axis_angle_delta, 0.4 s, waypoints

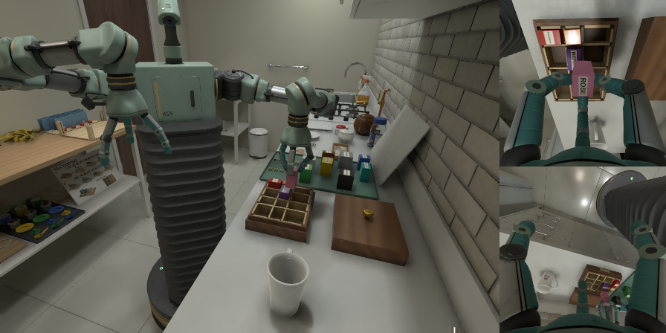R 423 -122 283, 0 0 -100, -70 71 0, 142, tips 0 -82 146, 71 41 146, -71 41 146. L 413 331 163, -1 -1 -100, 9 100 -1, 32, tips 0 26 146, 21 -12 146, -19 -11 146. Base. Camera 1082 -7 533, -86 25 -44, 27 96 1

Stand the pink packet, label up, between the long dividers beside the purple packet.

right position: 0.0 0.0 0.0; gripper: 14.2; thumb: 0.0 0.0 0.0; index: 0.0 0.0 0.0; middle: 0.0 0.0 0.0
left position: 2.4 -3.9 -1.5; rotation: -0.10 0.06 0.99 0.4; gripper: 1.7; thumb: 0.0 -0.9 -0.3; index: -0.7 0.9 -0.4; middle: 0.2 0.1 -0.1
base: 0.0 0.0 0.0
